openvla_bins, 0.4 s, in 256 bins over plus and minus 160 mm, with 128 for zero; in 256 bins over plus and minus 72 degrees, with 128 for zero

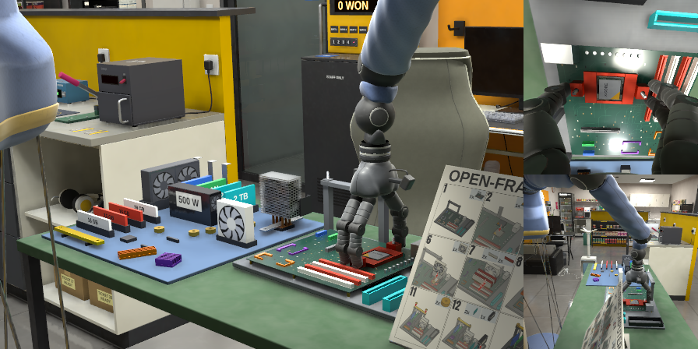R 224 143 1597, 3 98 21, -73 17 -66, 128, tips 0 -77 176, 15 73 178, -15 73 178. Base. Camera 577, -4 -97 -24

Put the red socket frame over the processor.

128 129 128 128 128 128 226 128 121 127 128 133 128 128 134 128 128 128 128
